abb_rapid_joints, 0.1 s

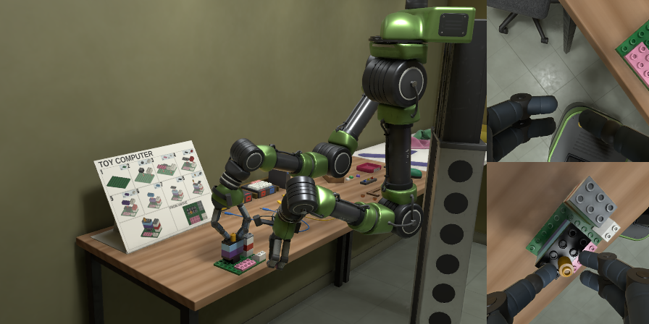R joints -51 36 70 -15 -80 -152, 484 253 100, -15 -7 -99, -92 -37 16, 22, tips 0 -20 145, 12 19 147, -12 19 147. L joints 42 -16 130 47 -112 81, 352 346 67, 23 7 -97, 33 -94 1, 19, tips 0 19 129, 12 -18 130, -12 -18 130. Torso joints 587. Base. Camera 139 1563 672, 23 -94 -26, -97 -24 2
T_ROB_R: MoveAbsJ [-51.2,36.4,70.4,-15.0,-79.8,-151.8], vmax, fine, tool0;
T_ROB_R: g_MoveTo 22.3;
T_ROB_R: Set_thumb [0.0,-20.0,145.2];
T_ROB_R: Set_index [11.5,19.4,146.7];
T_ROB_R: Set_middle [-11.5,19.5,146.6];
T_ROB_L: MoveAbsJ [42.0,-15.6,129.8,46.6,-111.9,81.5], vmax, fine, tool0;
T_ROB_L: g_MoveTo 19.3;
T_ROB_L: Set_thumb [0.0,18.6,129.3];
T_ROB_L: Set_index [11.5,-17.8,130.5];
T_ROB_L: Set_middle [-11.5,-17.8,130.5];
Set_torso [587.5];
Set_base [0.0,0.0,0.0];

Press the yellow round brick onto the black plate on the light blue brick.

T_ROB_R: MoveAbsJ [-50.8,35.9,73.6,-15.2,-82.6,-152.0], vmax, fine, tool0;
T_ROB_R: g_MoveTo 49.8;
T_ROB_R: Set_thumb [0.0,-40.0,145.2];
T_ROB_R: Set_index [11.5,32.4,146.7];
T_ROB_R: Set_middle [-11.5,32.5,146.6];
T_ROB_L: g_MoveTo 19.2;
T_ROB_L: Set_thumb [0.0,18.3,128.8];
T_ROB_L: Set_index [11.5,-17.8,129.9];
T_ROB_L: Set_middle [-11.5,-17.9,130.1];
Set_base [0.0,0.1,0.0];
